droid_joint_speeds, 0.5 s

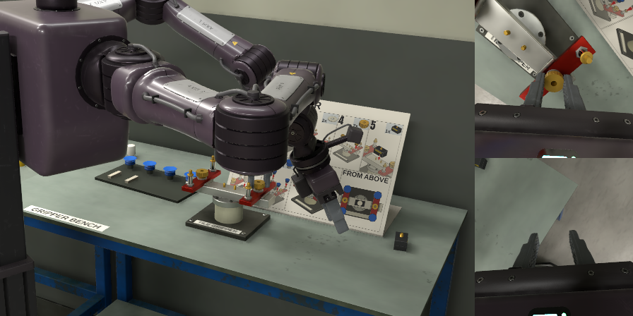R joints 93 96 -92 134 -80 -23 -25, 389 -405 183, 37 -21 -91, -49 -87 0, 44. L joints 106 -9 -122 74 -61 24 58, 493 -76 122, 0 0 -100, 90 -44 0, 26. Torso joints 765. Base. Camera -486 -1145 714, 61 71 -35, 77 -64 3

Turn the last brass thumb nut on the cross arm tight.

[0.00, 0.00, 0.00, 0.00, 0.00, 0.00, 0.00, 0.60, 0.06, -0.04, -0.09, 0.01, 0.10, 0.09, -1.96, 1.00, -0.001, 0.000, 0.000, 0.000]
